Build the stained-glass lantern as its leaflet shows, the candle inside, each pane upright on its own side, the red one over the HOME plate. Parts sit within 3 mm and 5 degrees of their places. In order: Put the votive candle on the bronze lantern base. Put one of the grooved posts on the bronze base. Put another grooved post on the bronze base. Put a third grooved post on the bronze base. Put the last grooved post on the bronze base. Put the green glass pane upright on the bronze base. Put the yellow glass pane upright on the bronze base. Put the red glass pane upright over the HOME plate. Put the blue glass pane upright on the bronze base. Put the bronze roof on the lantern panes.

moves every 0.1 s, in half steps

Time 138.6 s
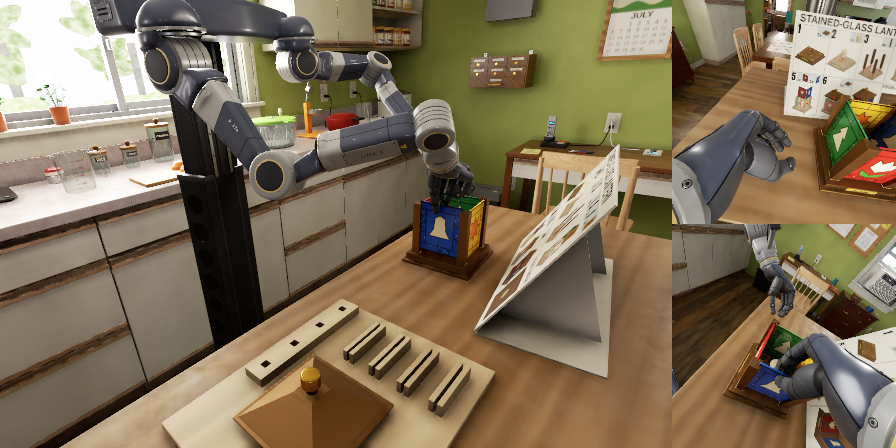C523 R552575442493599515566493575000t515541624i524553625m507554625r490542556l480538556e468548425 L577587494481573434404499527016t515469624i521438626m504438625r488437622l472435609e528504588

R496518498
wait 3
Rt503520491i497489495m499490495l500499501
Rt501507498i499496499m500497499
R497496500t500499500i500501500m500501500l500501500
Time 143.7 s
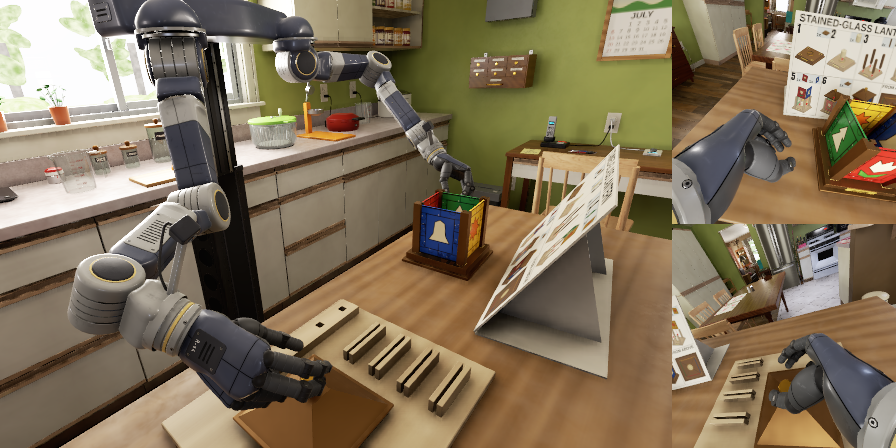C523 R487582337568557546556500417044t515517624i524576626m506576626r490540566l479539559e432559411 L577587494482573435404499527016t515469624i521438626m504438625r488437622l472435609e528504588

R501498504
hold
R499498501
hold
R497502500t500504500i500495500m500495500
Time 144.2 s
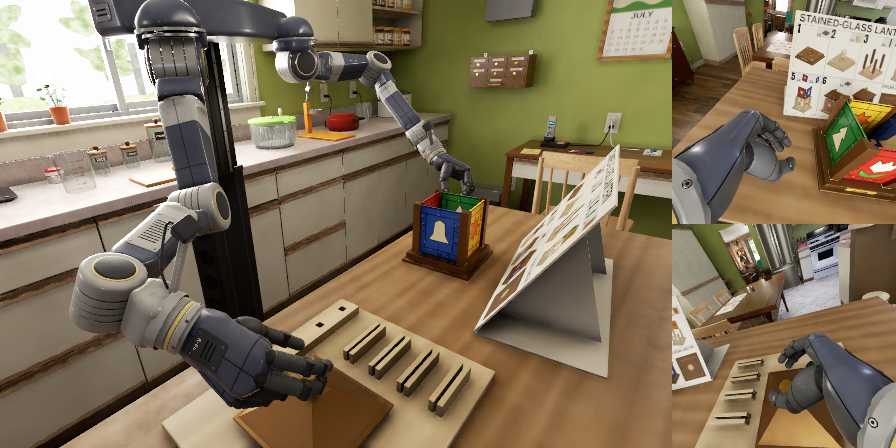C523 R488582337568557546556500417044t515517624i524576626m506576626r490540566l479539559e432560411 L577587494482573435404499527016t515469624i521438626m504438625r488437622l472435609e528504588

R497518503t500505500i500494500
R496534504t500505500i500494500m500494500
R497540503t500505500i500494500m500494500
R497534500500502500500t500504500i500494500m500494500
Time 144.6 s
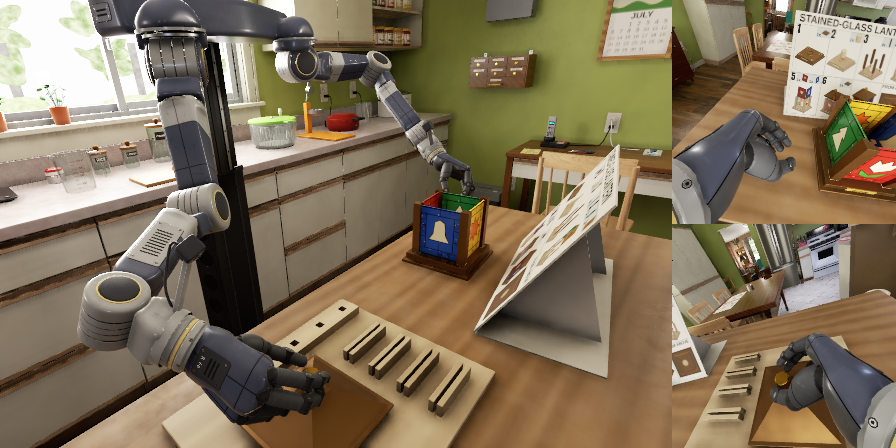C523 R487589337568557546556500417030t515523624i524568626m506568626r490540566l479539559e432560411 L577587494482573435404499527016t515469624i521438626m504438625r488437622l472435609e528504588

R497520500t500504500i500494500m500494500
Rt500504500i500494500m500494500
Rt500505500i500494500m500494500
Rt500505500i500494500m500499500
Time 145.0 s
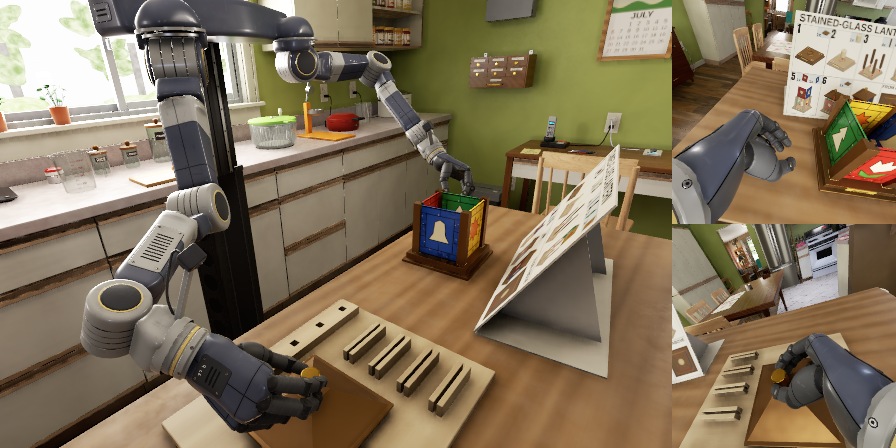C523 R487591337568557546556500417022t515526625i524562626m506563626r490540566l479539559e432560411 L577587494482573435404499527016t515469624i521438626m504438625r488437622l472435609e528504588

Rt501511497i499494498m500494497r500500499l500500499
Rt502523492i498490495m499489494r500500497l501500498
Rt503531487i497485493m499484492l501500497
Rt503530488m499485493r500500497
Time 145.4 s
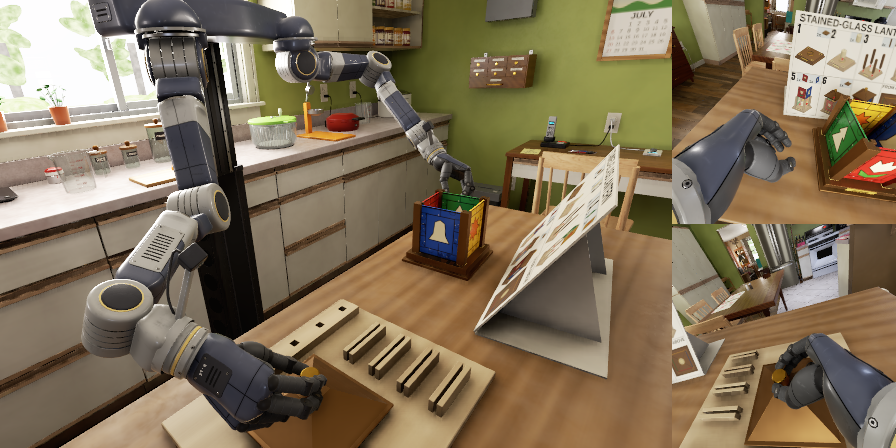C523 R487591337568557546556500417018t515529624i524561625m506563625r490540563l479539557e432560411 L577587494482573434404499527016t515469624i521438626m504438625r488437622l472435609e528504588

R499498501t504531488i498484494m499484493r500500497l501500497
Rt504530488r500500497
Rl502498502
Rl502498502
hold
Rl502498503
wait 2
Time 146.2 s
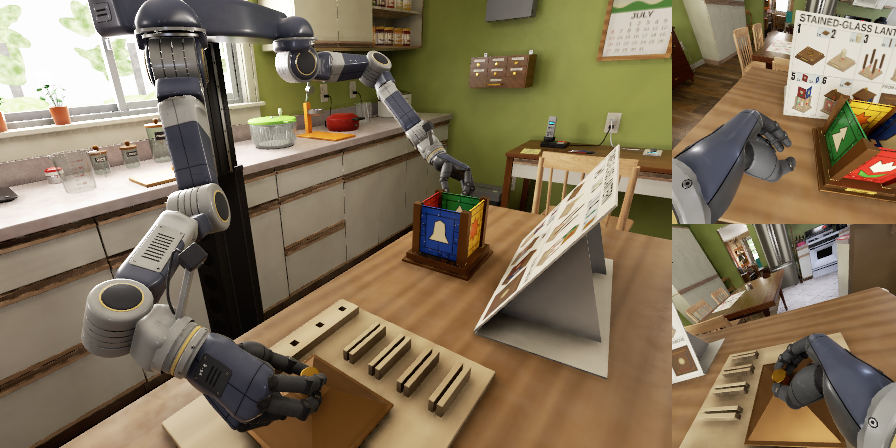C523 R487591337568557546556500417018t515529624i525561625m505563625r491540561l481535559e432560411 L577587494482573435404499527016t515469624i521438626m504438625r488437622l472435609e528504588

hold
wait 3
R498476504
R505454512
R521440535
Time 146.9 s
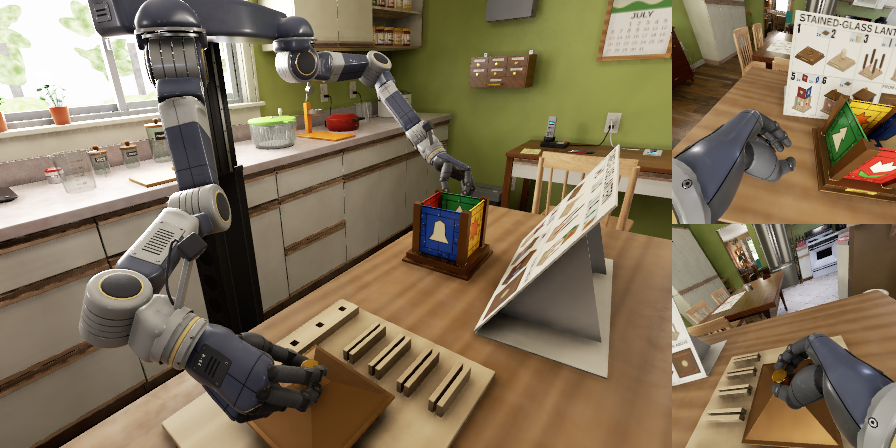C523 R488587338568557546556500417018t515529624i525561625m505562625r491540561l481535559e432561413 L577587493482573435404499527016t515469624i521438626m504438625r488437622l472435609e528504588

R534438561
R545444578
R551452583500498500500
R552458585
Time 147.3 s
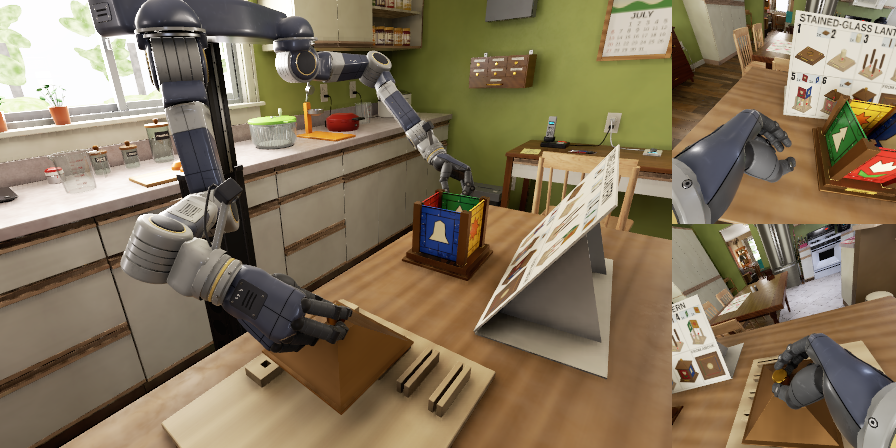C523 R498575353568558546556500417018t515529624i525561625m505562625r491540561l481535559e433566424 L577587494482573435404499527016t515469624i521438626m504438625r488437622l472435609e528504588

R549460585
R549462585500498497500
R552462585
R552462585500496500500
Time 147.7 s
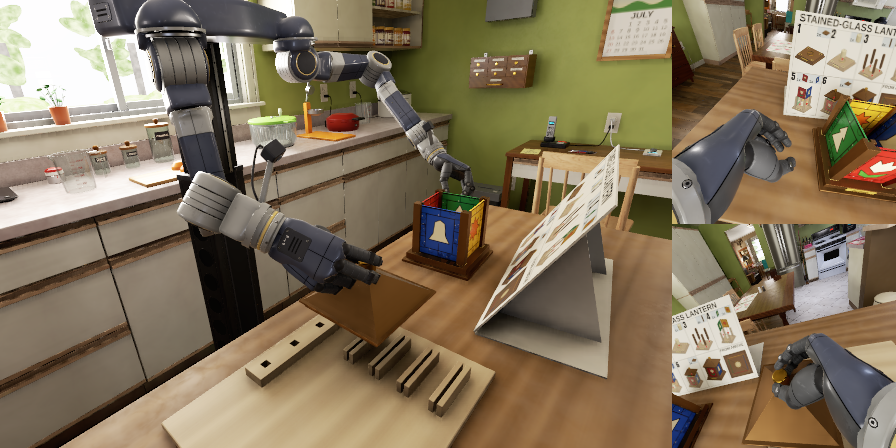C523 R509567372568557546557500418018t515529624i525561625m505562625r491540561l481535559e431569435 L577587494482573435404499527016t515469624i521438626m504438625r488437622l472435609e528504588

R551462586
R552462585
R552464585501498499500
R552464585
